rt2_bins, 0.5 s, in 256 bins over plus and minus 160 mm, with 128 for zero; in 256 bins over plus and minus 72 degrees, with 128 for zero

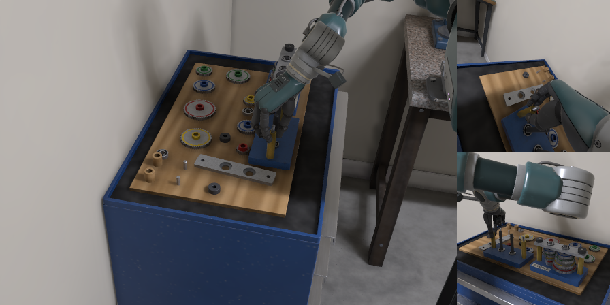R 421 -44 96, -1 0 -100, 83 56 0, 13, tips 15 31 125, 24 58 126, 6 60 126, -10 43 57, -22 41 52. Base. Camera 334 950 831, 14 -77 -62, -98 -21 3

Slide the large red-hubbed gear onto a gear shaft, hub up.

0 128 128 136 128 128 128 190 128 125 127 128 134 128 128 133 128 128 127 131 128 127 130 128 128 128
